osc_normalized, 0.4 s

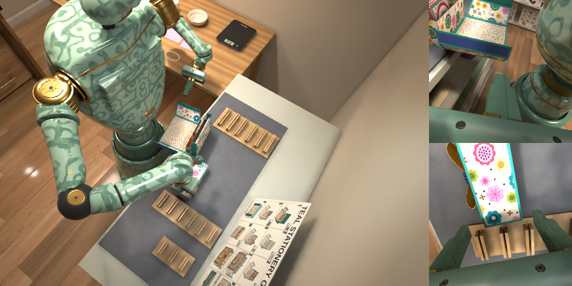R 454 -179 904, 0 0 -100, 100 8 0, 86. L 186 200 878, 15 -90 -42, -99 -17 0, 0. Base. Camera 667 -402 1875, -20 41 -89, 83 55 7

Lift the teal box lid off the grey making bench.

[0.009, 0.004, -0.039, 0.000, 0.000, 0.000, -0.56, 0.000, 0.000, 0.000, 0.000, 0.000, 0.000, 1.00, 0.000, 0.000, 0.000]
